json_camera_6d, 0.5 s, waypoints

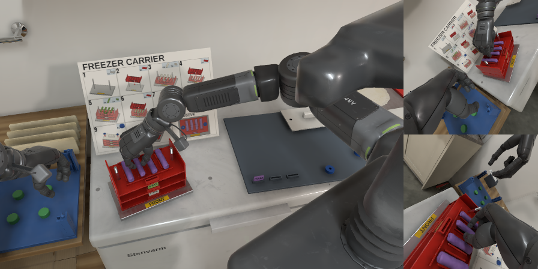R -177 82 887, -10 58 81, -89 31 -33, 4, tips 16 33 124, 16 60 126, 6 44 67, -10 42 59, -21 40 54. L -334 115 732, 0 72 70, -24 68 -70, 31, tips 15 -24 124, 23 -70 125, 6 -70 125, -10 -40 66, -21 -39 60. Base. Camera 782, 0 -72 -69
{"right": {"position": [-0.177, 0.082, 0.887], "rotation": [0.442, 0.756, -0.483, -0.892, 0.313, -0.327], "gripper": 0.004, "thumb": [0.016, 0.033, 0.124], "index": [0.016, 0.060, 0.126], "middle": [0.006, 0.044, 0.067], "ring": [-0.010, 0.042, 0.059], "little": [-0.021, 0.040, 0.054]}, "left": {"position": [-0.334, 0.115, 0.732], "rotation": [0.971, 0.165, -0.174, -0.240, 0.676, -0.697], "gripper": 0.031, "thumb": [0.015, -0.024, 0.124], "index": [0.023, -0.070, 0.125], "middle": [0.006, -0.070, 0.125], "ring": [-0.010, -0.040, 0.066], "little": [-0.021, -0.039, 0.060]}, "base": [0.000, 0.000, 0.000]}

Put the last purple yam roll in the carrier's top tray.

{"right": {"position": [-0.177, 0.082, 0.890], "rotation": [0.442, 0.756, -0.482, -0.892, 0.313, -0.327], "gripper": 0.007, "thumb": [0.016, 0.030, 0.124], "index": [0.016, 0.063, 0.126], "middle": [0.006, 0.044, 0.066], "ring": [-0.010, 0.042, 0.059], "little": [-0.021, 0.040, 0.054]}, "left": {"position": [-0.334, 0.115, 0.731], "rotation": [0.971, 0.166, -0.174, -0.240, 0.676, -0.697], "gripper": 0.031, "thumb": [0.015, -0.024, 0.124], "index": [0.023, -0.070, 0.125], "middle": [0.006, -0.070, 0.125], "ring": [-0.010, -0.040, 0.066], "little": [-0.021, -0.039, 0.060]}, "base": [0.000, 0.000, 0.000]}
